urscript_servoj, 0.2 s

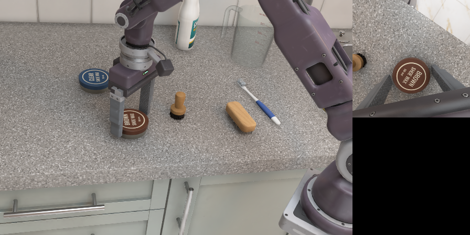R joints -4 43 2 91 -1 45 6, 555 -9 938, 0 0 -100, 0 100 0, 90. Camera 148 602 1526, 35 -71 -61, -84 -53 13
servoj([-0.0677, 0.7577, 0.0264, 1.5965, -0.0234, 0.7904, 0.1032])
rq_move(47)

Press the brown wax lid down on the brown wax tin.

servoj([-0.0667, 0.7339, 0.0290, 1.5811, -0.0243, 0.8294, 0.1045])
